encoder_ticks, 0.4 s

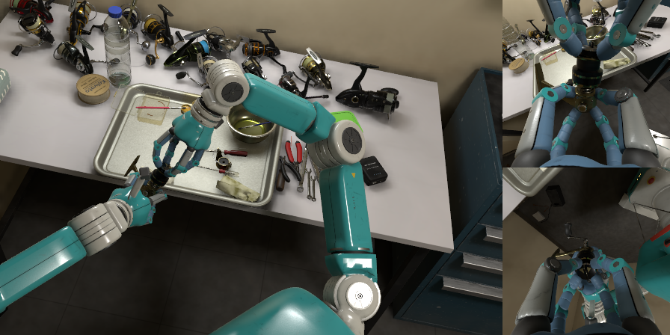R joints 128 58 -62 82 129 -87 -87, 495 -76 233, 2 57 -82, -89 39 25, 23, tips 0 -17 123, 17 0 122, 0 19 123, -19 0 123. L joints 134 61 -82 115 -89 39 -18, 492 -29 171, 43 -72 -54, -57 -69 46, 28, tips 0 22 122, 25 0 122, 0 -19 122, -16 0 121. Torso joints 124. Camera -105 295 1097, 45 -46 -77, -58 -80 13
3500,2710,1345,2976,3518,1053,1058,23,0,-17,123,17,0,122,0,19,123,-19,0,123,3576,2739,1116,3353,1038,2486,1845,28,0,22,122,25,0,122,0,-19,122,-16,0,121,124

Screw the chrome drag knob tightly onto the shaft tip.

3499,2709,1346,2976,3517,1054,1055,25,0,-19,123,19,0,122,0,21,123,-21,0,123,3577,2739,1117,3352,1038,2485,1845,13,1,-2,109,-9,1,101,7,6,107,0,1,112,124
